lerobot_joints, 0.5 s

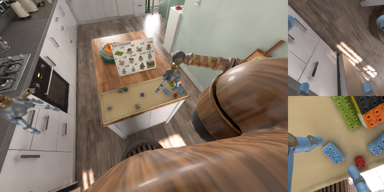R joints 87 82 -106 123 -105 81 27, 495 -458 83, 0 0 -100, -98 -19 0, 81, tips 0 -49 179, 146 0 158, 0 51 179, -146 0 158. L joints 75 106 -112 110 99 -64 119, 579 503 163, 0 0 -100, 0 -100 0, 195, tips 0 110 179, 110 0 179, 0 -110 179, -110 0 179. Torso joints 435. Camera 98 -29 765, 48 -22 -85, -42 -91 0
{"right_j1.pos": 86.5, "right_j2.pos": 82.1, "right_j3.pos": -105.6, "right_j4.pos": 122.6, "right_j5.pos": -105.4, "right_j6.pos": 81.1, "right_j7.pos": 27.1, "right_grip.pos": 41, "right_thumb_x.pos": 0.0, "right_thumb_y.pos": -49.3, "right_thumb_z.pos": 179.2, "right_index_x.pos": 145.8, "right_index_y.pos": 0.0, "right_index_z.pos": 157.5, "right_middle_x.pos": 0.1, "right_middle_y.pos": 51.3, "right_middle_z.pos": 179.1, "right_ring_x.pos": -146.0, "right_ring_y.pos": -0.1, "right_ring_z.pos": 157.6, "left_j1.pos": 75.1, "left_j2.pos": 105.8, "left_j3.pos": -112.1, "left_j4.pos": 109.6, "left_j5.pos": 98.6, "left_j6.pos": -64.4, "left_j7.pos": 119.4, "left_grip.pos": 100, "left_thumb_x.pos": 0.0, "left_thumb_y.pos": 109.7, "left_thumb_z.pos": 178.8, "left_index_x.pos": 109.7, "left_index_y.pos": 0.0, "left_index_z.pos": 178.8, "left_middle_x.pos": 0.0, "left_middle_y.pos": -109.7, "left_middle_z.pos": 178.9, "left_ring_x.pos": -109.8, "left_ring_y.pos": 0.0, "left_ring_z.pos": 178.8, "t1.pos": 435.2}

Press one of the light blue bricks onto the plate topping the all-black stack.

{"right_j1.pos": 86.9, "right_j2.pos": 81.1, "right_j3.pos": -106.9, "right_j4.pos": 124.9, "right_j5.pos": -107.3, "right_j6.pos": 81.5, "right_j7.pos": 33.1, "right_grip.pos": 33, "right_thumb_x.pos": 0.0, "right_thumb_y.pos": -40.0, "right_thumb_z.pos": 178.2, "right_index_x.pos": 140.8, "right_index_y.pos": 0.0, "right_index_z.pos": 162.5, "right_middle_x.pos": 0.0, "right_middle_y.pos": 41.0, "right_middle_z.pos": 178.0, "right_ring_x.pos": -142.0, "right_ring_y.pos": -0.1, "right_ring_z.pos": 160.6, "left_j1.pos": 75.1, "left_j2.pos": 105.8, "left_j3.pos": -112.1, "left_j4.pos": 109.6, "left_j5.pos": 98.6, "left_j6.pos": -64.4, "left_j7.pos": 119.4, "left_grip.pos": 100, "left_thumb_x.pos": 0.0, "left_thumb_y.pos": 109.7, "left_thumb_z.pos": 178.8, "left_index_x.pos": 109.7, "left_index_y.pos": 0.0, "left_index_z.pos": 178.8, "left_middle_x.pos": 0.0, "left_middle_y.pos": -109.7, "left_middle_z.pos": 178.9, "left_ring_x.pos": -109.8, "left_ring_y.pos": 0.0, "left_ring_z.pos": 178.8, "t1.pos": 435.2}
